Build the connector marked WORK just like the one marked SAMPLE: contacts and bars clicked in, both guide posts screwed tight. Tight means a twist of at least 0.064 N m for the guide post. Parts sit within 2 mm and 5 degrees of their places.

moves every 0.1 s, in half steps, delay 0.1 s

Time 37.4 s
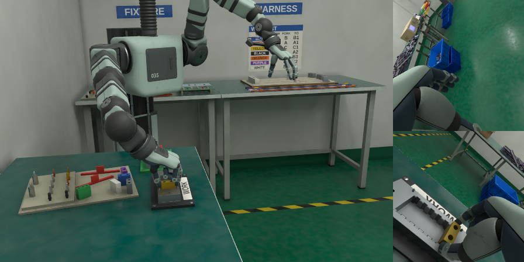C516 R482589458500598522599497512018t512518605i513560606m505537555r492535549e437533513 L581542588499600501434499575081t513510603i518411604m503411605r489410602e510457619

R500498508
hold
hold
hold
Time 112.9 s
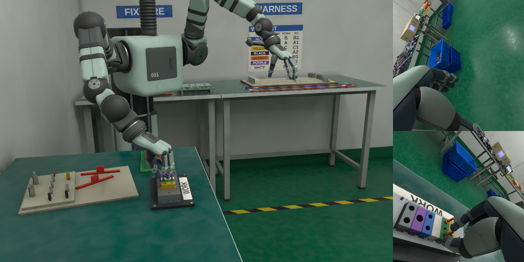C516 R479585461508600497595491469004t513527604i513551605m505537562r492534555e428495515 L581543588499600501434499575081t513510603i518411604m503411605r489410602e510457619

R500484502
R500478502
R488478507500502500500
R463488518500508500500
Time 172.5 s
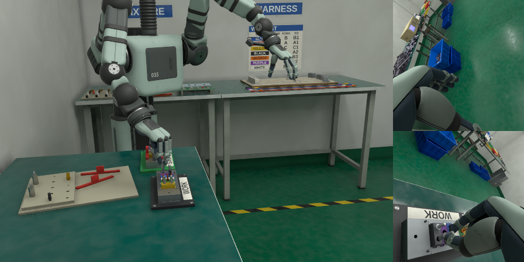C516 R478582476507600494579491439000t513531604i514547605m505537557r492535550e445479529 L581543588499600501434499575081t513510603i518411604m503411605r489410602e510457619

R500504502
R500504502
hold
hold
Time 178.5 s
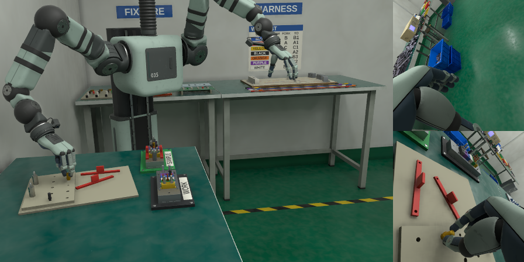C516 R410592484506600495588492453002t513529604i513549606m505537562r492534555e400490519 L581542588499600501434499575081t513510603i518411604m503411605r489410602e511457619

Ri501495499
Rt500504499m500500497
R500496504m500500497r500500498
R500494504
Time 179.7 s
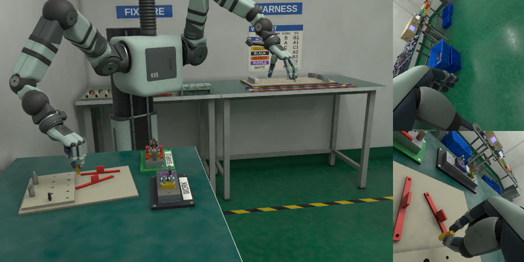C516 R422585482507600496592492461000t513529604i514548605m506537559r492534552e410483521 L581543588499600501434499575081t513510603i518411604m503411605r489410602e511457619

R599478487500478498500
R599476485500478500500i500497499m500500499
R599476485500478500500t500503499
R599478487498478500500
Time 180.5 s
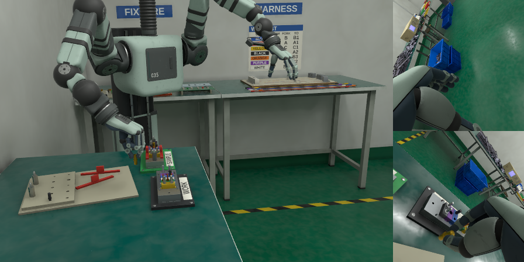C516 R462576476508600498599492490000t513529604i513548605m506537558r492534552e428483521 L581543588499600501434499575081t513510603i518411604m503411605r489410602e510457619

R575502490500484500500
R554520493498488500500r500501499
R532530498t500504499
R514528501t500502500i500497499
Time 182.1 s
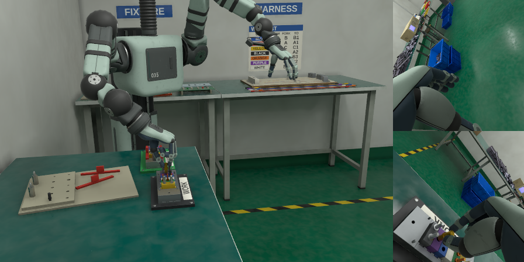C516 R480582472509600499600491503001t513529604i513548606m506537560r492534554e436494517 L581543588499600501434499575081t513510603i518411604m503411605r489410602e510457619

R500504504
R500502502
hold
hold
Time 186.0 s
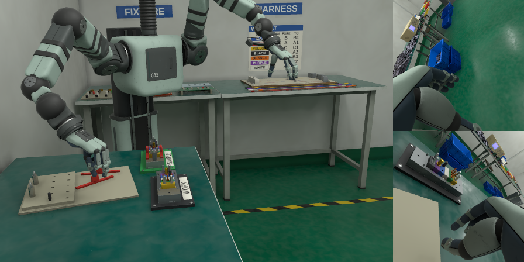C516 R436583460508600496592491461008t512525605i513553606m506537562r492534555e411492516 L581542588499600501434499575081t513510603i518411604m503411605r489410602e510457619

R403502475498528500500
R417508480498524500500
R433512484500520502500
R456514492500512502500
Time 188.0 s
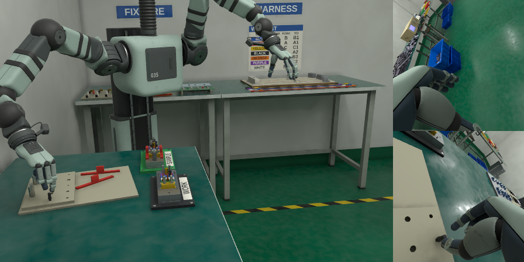C516 R409589452507600494578491439008t512525605i513553606m506537562r492534555e397499517 L581542588499600501434499575081t513510603i518411604m503411605r489410602e511457619

R500516502
R500508502
hold
hold
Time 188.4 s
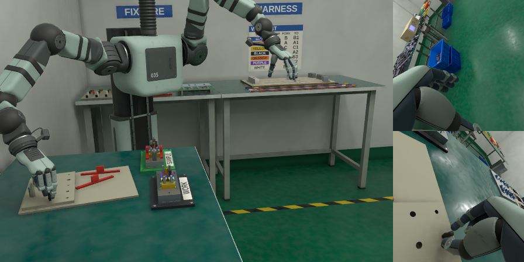C516 R409592452506600496579493438008t512525605i513553606m506537562r492534555e397502516 L581542588499600501434499575081t513510603i518411604m503411605r489410602e511457619

Rt500502500i500496500
Rt500506500i500495500
Rt500504500i500496500
Rt501506499i501494498r500500499
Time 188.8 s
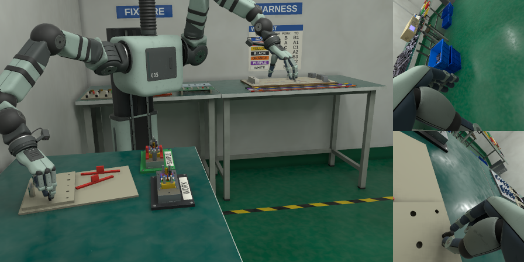C516 R409592452506600495578493438002t512529605i513549606m506537562r492534555e397502516 L581543588499600501434499575081t513510603i518411604m503411605r489410602e511457619

Rt500502500i500499500r500500501
Rr500500501
hold
hold
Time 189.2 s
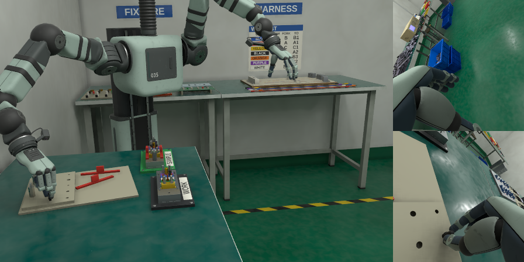C516 R409592452506600495578493438000t513530605i513549606m506537562r492534556e397502516 L581543588499600501434499575081t513510603i518411604m503411605r489410602e511457619

Rr500500499
hold
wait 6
Rt500498500i500502499
Rt500494500i499505499
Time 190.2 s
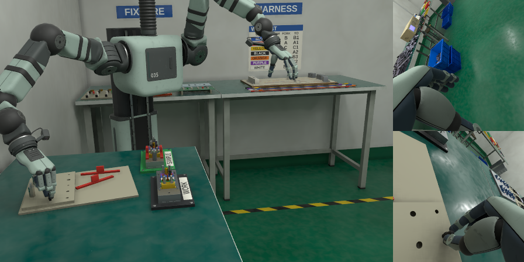C516 R409592452506600495579493438000t513530605i513549606m506537562r492534555e397502516 L581542588499600501434499575081t513510603i518411604m503411605r489410602e511457619

hold
hold
Ri500502500
hold
hold
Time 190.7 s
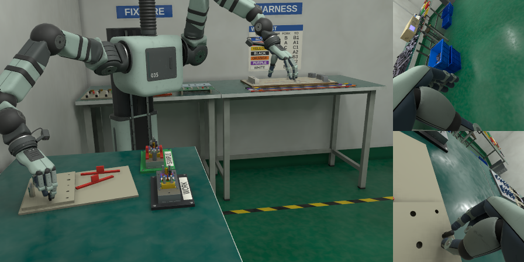C516 R409592452506600495578493438008t512524605i513554605m506537562r492534555e397502516 L581542588499600501434499575081t513510603i518411604m503411605r489410602e511457619

hold
R502492502
R502486502
R500478504
R500476504
R500482502
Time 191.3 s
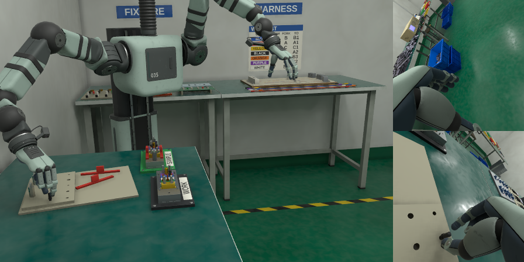C516 R409589452506600495579493438008t512524605i513554605m506537562r492534555e397499516 L581543588499600501434499575081t513510603i518411604m503411605r489410602e511457619

R500490502
hold
hold
R502498504
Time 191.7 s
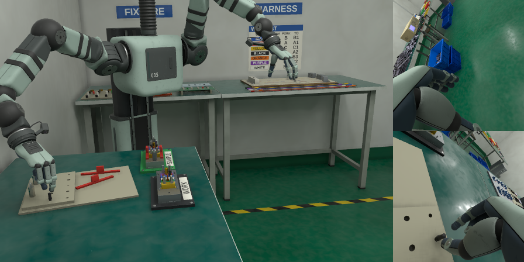C516 R409588452506600495578493438008t512524605i513554605m506537562r492534555e397499517 L581543588499600501434499575081t513510603i518411604m503411605r489410602e511457619

hold
hold
R500508502
R500518502
R500520504
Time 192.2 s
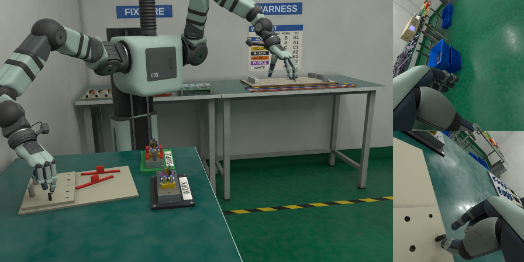C516 R409589452506600495579493439008t512524605i513554605m506537562r492534555e397500516 L581543588499600501434499575081t513510603i518411604m503411605r489410602e511457619

R502516504
hold
R500500502
hold
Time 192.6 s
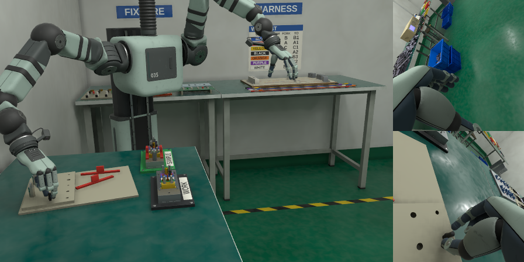C516 R409592452506600495578493438008t512524605i513554605m506537562r492534555e397502516 L581542588499600501434499575081t513510603i518411604m503411605r489410602e511457619

Rt500505500i500498500
Rt500506500i500496500
hold
Ri500496500
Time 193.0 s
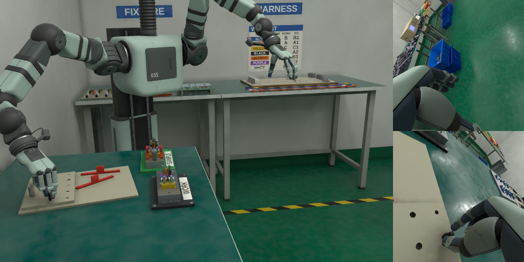C516 R409592452506600495578493438002t513529605i513551605m506537562r492534555e397502516 L581542588499600501434499575081t513510603i518411604m503411605r489410602e511457619

Rt500504499i500497499
Rt501506498i501496499m500500498r500500498
Rt500501500i500500501m500500501r500500501
Rt500503499i500497499m499500500r500500499
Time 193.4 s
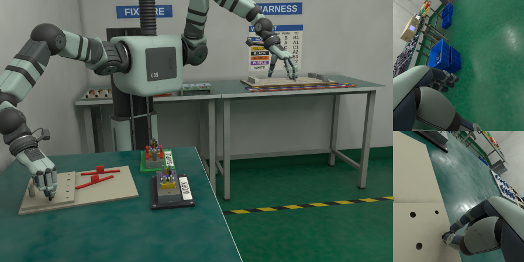C516 R409592452506600495578493438000t513532604i513549605m506537561r492534554e397502516 L581542588499600501434499575081t513510603i518411604m503411605r489410602e511457619

Rt500503499i501495498m500500498r500500498
Rt500505499i501494498
Rr500500498
Ri500496499m500500497r500501498
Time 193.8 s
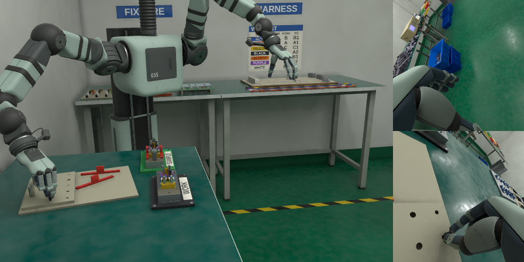C516 R409592452506600495578493438000t513532604i514548605m506537560r492534553e397502516 L581542588499600501434499575081t513510603i518411604m503411605r489410602e511457619

hold
Ri501497499
R500494504t500503499i500498500
R500488504m500500501
R502482502t501502499i500498499r500500501
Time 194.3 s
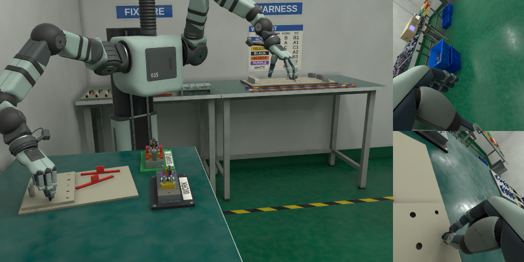C516 R409592452506600495578493438000t512532605i514548605m506537557r492535551e397502516 L581542588499600501434499575081t513510603i518411604m503411605r489410602e511457619

R512478505i500498499m500500502
R532476510r500499502
R559476517500500498500t500503499i500497499
R585478525t500505499i501496499r500499500
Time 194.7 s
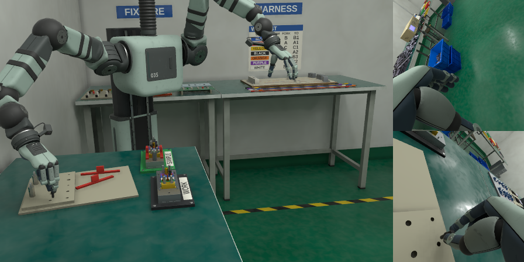C516 R412588453506600495579493439000t513532604i513549605m506537559r492535552e399498516 L581542588500600501434499575081t513510603i518411604m503411605r489410602e511457619

R603480527498500500500i501495499m500500499r500501499
R607482528m500500498r500501498
R607484528i500496499
R607484528498500498500t500503499i500497499
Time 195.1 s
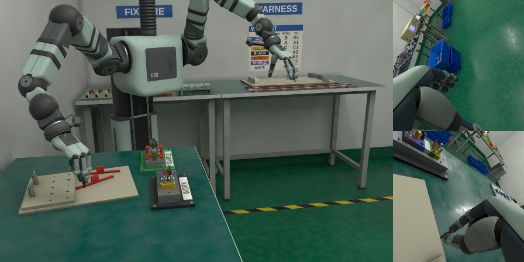C516 R432584458506600494578492439000t513532605i514548605m506537558r492535552e413488518 L581543588499600501434499575081t513510603i518411604m503411605r489410602e511457619

R607484528i500498499
R607484528t500502499m500500501r500500501
R605484528i500499499
R601484527t500501500m500500502r500499502
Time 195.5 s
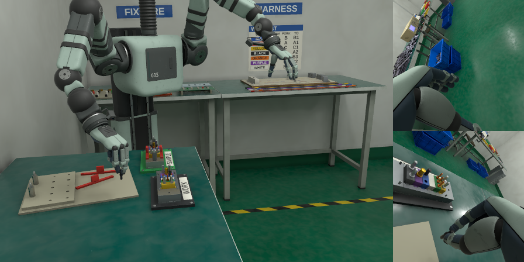C516 R455581463507600494578490439000t513532605i513548605m506537557r492535551e426483521 L581542588500600501434499575081t513510603i518411604m503411605r489410602e510457619

R589488525498500500500t500503499i500497499
R573496520t501505499i501495499r500499500
R553504515m500500499r500501499
R534510510m500500498r500501498
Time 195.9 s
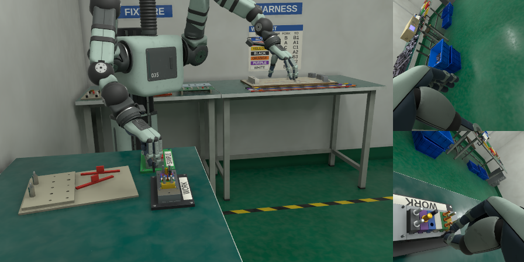C516 R474579468507599493578490439000t513532604i513548605m506537559r492534553e438480525 L581543588499600501434499575081t513510603i518411604m503411605r489410602e510457619

R516510505t500504499i500496499
Rt500503499i500497499
R500500502t500502499i500498499
Rm500500501r500500501
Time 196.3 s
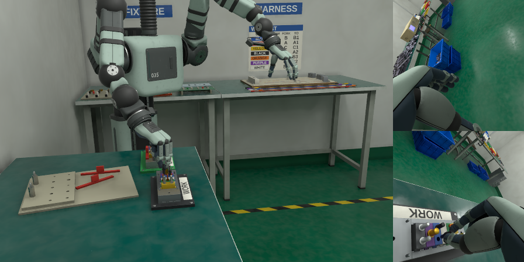C516 R479581469507599493578490439000t513532605i513548605m506537557r492535551e441482525 L581543588499600501434499575081t513510603i518411604m503411605r489410602e510457619

Ri500499499
Rt500504499i500497499m500500502r500499502
Rt500505499i500496499m499500500r500499500
R498500502m500500499r500500499
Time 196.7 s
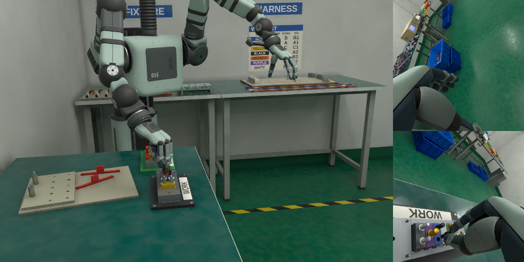C516 R479581469507599493578490439000t513532604i513548605m506537559r492534552e441482525 L581543588499600501434499575081t513510603i518411604m503411605r489410602e510457619

Ri501495499m500500498
R498498502i501496499
Rt500503499i500497499
Rt500502499i500498499
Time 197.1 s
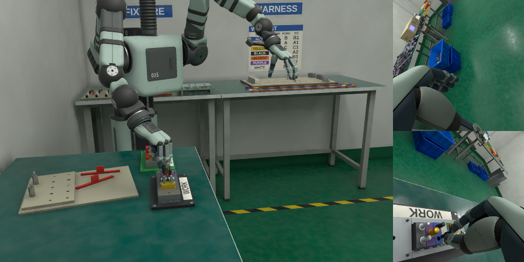C516 R478582469507599493578490439000t513532605i514548605m505537557r492535551e441482525 L581543588499600501434499575081t513510603i518411604m503411605r489410602e510457619

Rm500500501r500500501
R498500504i500499500m500500502
R498504504t501504499i501497499r500500502
R498506504t501505499i501496499r500500501
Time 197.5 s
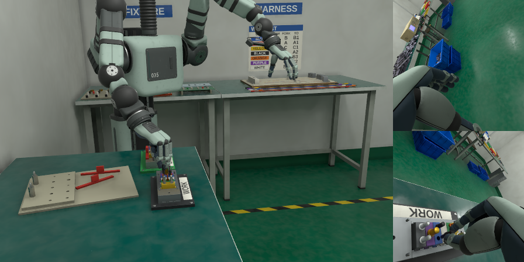C516 R478582469507599493578490439000t512531604i513548605m506537558r492535552e441482525 L581543588499600501434499575081t513510603i518411604m503411605r489410602e510457619

R500504502m500500499r500500499
R500504502i500495499m500500498
R500504502t500503499i500496499
Rt500502499i500497499
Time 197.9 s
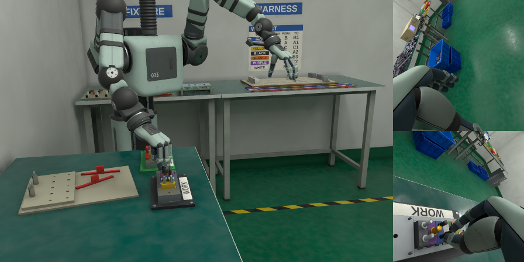C516 R478583469507599493578490439000t513532605i514548605m506537558r492535552e441483525 L581543588499600501434499575081t513510603i518411604m503411605r489410602e510457619

Ri500498499m500500501
Rt500502499r500500501
Ri500499500m500500502
Rt501504499i501496499
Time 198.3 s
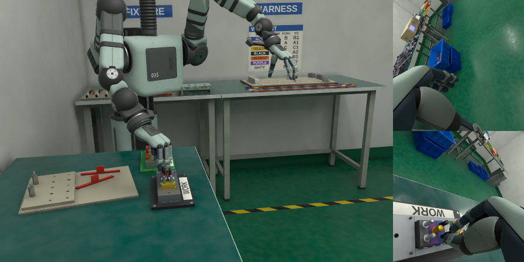C516 R478584469507599493578490439000t513531604i513548605m506537558r492535551e441483525 L581543588499600501434499575081t513510603i518411604m503411605r489410602e510457619

R498502502t501505499m500499500
R498506500i501495498m500500499r500500499
R500508500t500503499i500496499
R500506500t500502499i500498499
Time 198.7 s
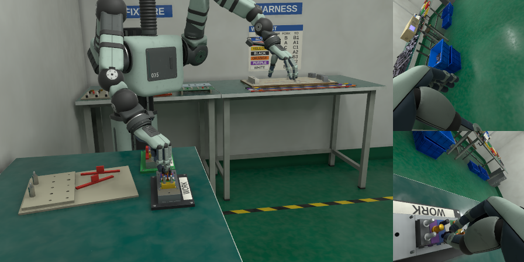C516 R478584469507599493578490439000t513532604i514548605m506537559r492535552e441484524 L581543588499600501434499575081t513510603i518411604m503411605r489410602e510457619

Rt500501500i500499500r500500501
Rt501500500i500501500m500500501r500500501
Rt500499500
Ri500501500
